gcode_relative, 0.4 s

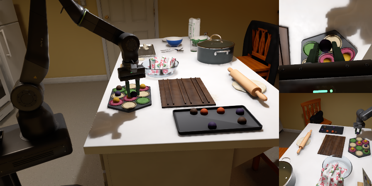R 476 -109 84, 0 -1 -100, -99 16 0, 31. Base. Camera 151 -953 503, 35 84 -42, 91 -42 -7

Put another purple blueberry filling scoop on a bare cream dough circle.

G91 G1 X-15.3 Y27.0 Z-19.2 A0.0 B0.0 C0.0 S29.9
